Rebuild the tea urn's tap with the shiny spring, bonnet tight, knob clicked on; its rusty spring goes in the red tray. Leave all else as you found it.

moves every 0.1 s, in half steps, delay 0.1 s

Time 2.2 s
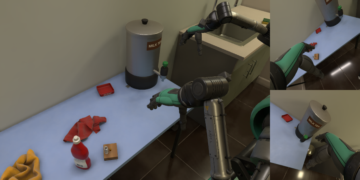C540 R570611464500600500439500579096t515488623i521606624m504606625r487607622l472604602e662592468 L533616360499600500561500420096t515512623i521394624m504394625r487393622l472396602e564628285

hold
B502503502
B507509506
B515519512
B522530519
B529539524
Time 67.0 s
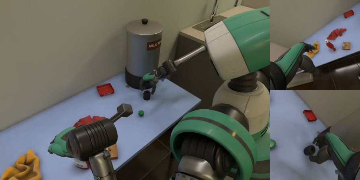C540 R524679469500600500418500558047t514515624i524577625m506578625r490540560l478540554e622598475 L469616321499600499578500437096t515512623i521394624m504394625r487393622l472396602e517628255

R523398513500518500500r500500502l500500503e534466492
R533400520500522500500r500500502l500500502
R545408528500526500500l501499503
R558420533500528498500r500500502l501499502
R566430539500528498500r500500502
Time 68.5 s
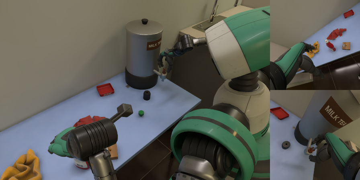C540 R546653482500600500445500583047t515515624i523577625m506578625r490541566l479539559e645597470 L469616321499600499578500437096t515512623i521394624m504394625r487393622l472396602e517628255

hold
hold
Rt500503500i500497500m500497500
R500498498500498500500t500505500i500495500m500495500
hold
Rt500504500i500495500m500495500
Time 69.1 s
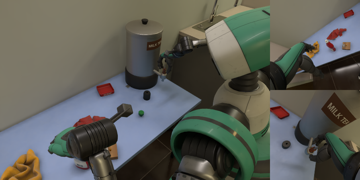C540 R546655482500600500444500583039t515519624i523573625m506574625r490541566l479539559e645597470 L469616321499600499578500437096t515512623i521394624m504394625r487393622l472396602e517628255

Rt500504500i500495500m500495500
Ri500495500m501495500
Rt500504500i500495500m501495500
Rt500504500i500495500m500495500
Rt500504500i500495500m500495500
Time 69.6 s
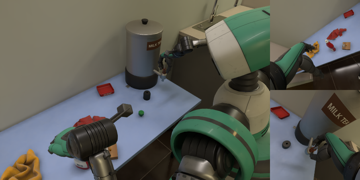C540 R546654482500600500444500583027t515524624i523566625m507567625r490541566l479539559e645597470 L469616321499600499578500437096t515512623i521394624m504394625r487393622l472396602e517628255

Rt500504500i500495500m500495500
Rt500504500i500495500m500495500
Rt500504500i500495500m500495500
Rt500505500i500495500m500495500
Rt500505500i500495500m500495500
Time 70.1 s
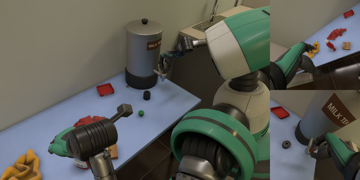C540 R546654482500600500444500583013t515530624i523559626m506559625r490541566l479539559e645597470 L469616321499600499578500437096t515512623i521394624m504394625r487393622l472396602e517628255

Rt500505500i500495500m500495500
Rt499500500i500499500m500494500
Rt500505499i500497499m500498499
Rt501509497i499496498m499497497r500500498l500501498
Rt501512497i499495498m499497497r500500497l501500497
Rt501509497i499496498
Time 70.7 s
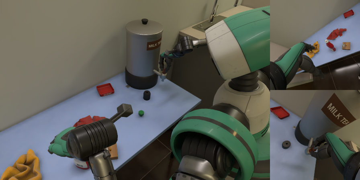C540 R546655482500600500444500583009t515532625i524556626m506556625r490541565l479539559e645597470 L469616321499600499578500437096t515512623i521394624m504394625r487393622l472396602e517628255

Rr500500497l501500497
R500492500r500500497
R500480500l500500498
R500454500t500508498r500500497l500500498
R500428500
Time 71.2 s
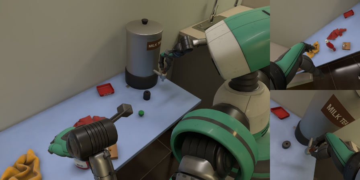C540 R546652482500600500444500583009t515533624i524556625m506556625r490540560l479539555e646597470 L469616321499600499578500437096t515512623i521394624m504394625r487393622l472396602e517628255

R500416500r500501497l500501498
R498422498
R488448493500498498500e484476505 Le500500498
R471480485r499501499l500501499e470474510
R451512478500496500500e453476514
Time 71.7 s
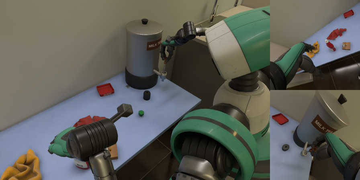C540 R544636481500600500443500582009t515533624i524556625m506557625r490541557l479540552e643592470 L469616321499600499578500437096t515512623i521394624m504394625r487393622l472396602e517628255

R428536470500494500500e429478520
R414550462500492500500i499495499r500501499l500501499e411480521
R408554459500490500500t501510497m500496498e401482517
R404556461500490500500t501511497i498494498m500495498r500501499
R402556467500490502500
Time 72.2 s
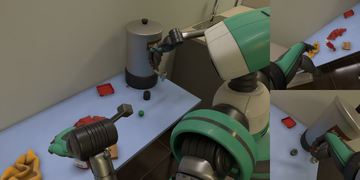C540 R525645473501600500438500579008t515533624i524556626m506556625r490542556l478542551e621587474 L469616321499600499578500437096t515512623i521394624m504394625r487393622l472396602e517628255

R401558477498490502500
R399558489500490502500
R398558497500490502500
R398558505500490502500
R399558513500490502500
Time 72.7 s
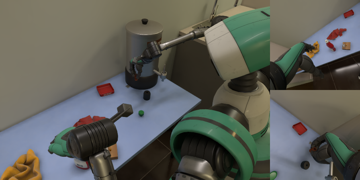C540 R500660469501600500432501573008t515533624i523556625m506556625r490543556l478542551e596591472 L469616321499600499578500437096t515512623i521394624m504394625r487393622l472396602e517628255

R399558519500492502500
R401558525500492502500
R401556529502492502500
R406554533502492502500
R410550535502494502500
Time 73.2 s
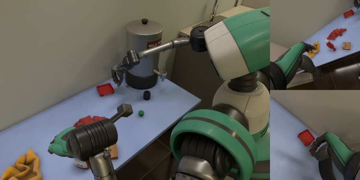C540 R475674473501600500426501568008t515533624i523556625m506556625r490543556l478542551e573603461 L469616321499600499578500437096t515512623i521394624m504394625r487393622l472396602e517628255

R428542532500494502500
R449530523
R473516515
R488506509
R498500504502500502500
